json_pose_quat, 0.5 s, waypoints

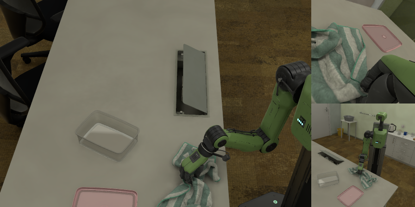R 465 -162 26, -5 0 -100, 100 -3 -5, 4, tips 15 39 123, 21 57 125, 4 58 124, -13 56 122. Camera 1095 778 1530, -32 -65 -70, -90 43 2
{"arm": {"position": [0.465, -0.162, 0.026], "rotation": [0.016, -0.718, -0.696, 0.016], "gripper": 0.004, "thumb": [0.015, 0.039, 0.123], "index": [0.021, 0.057, 0.125], "middle": [0.004, 0.058, 0.124], "ring": [-0.013, 0.056, 0.122]}}

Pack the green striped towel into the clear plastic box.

{"arm": {"position": [0.481, -0.177, 0.119], "rotation": [-0.023, -0.734, -0.679, -0.014], "gripper": 0.000, "thumb": [0.020, 0.074, 0.104], "index": [0.020, 0.034, 0.114], "middle": [0.005, 0.046, 0.119], "ring": [-0.013, 0.051, 0.122]}}
